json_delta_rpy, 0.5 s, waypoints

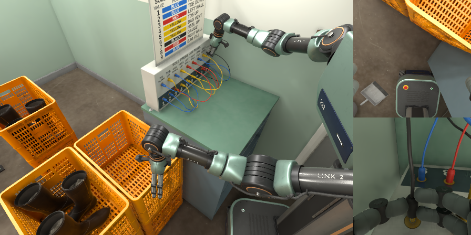R 472 -775 173, 13 -29 -95, 45 87 -21, 6, tips 0 -13 130, 12 10 131, -12 12 131. L 616 84 100, 0 0 -100, 0 -100 0, 126, tips 0 75 145, 12 -74 147, -12 -74 147. Base. Camera 480 444 823, 13 -68 -72, -98 -17 -2

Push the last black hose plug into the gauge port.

{"right": {"position": {"x": 14.1, "y": -8.8, "z": -1.4}, "rotation": {"roll": -0.2, "pitch": -0.1, "yaw": 0.0}, "grip": 0.00, "thumb": {"thumb_x": 0.0, "thumb_y": 16.1, "thumb_z": -11.0}, "index": {"index_x": 0.0, "index_y": -12.0, "index_z": -7.1}, "middle": {"middle_x": 0.0, "middle_y": -13.9, "middle_z": -8.1}}, "left": {"position": {"x": -0.7, "y": -0.2, "z": 0.3}}, "base": {"forward": -0.1, "left": -0.3, "turn_left": 0.0}}
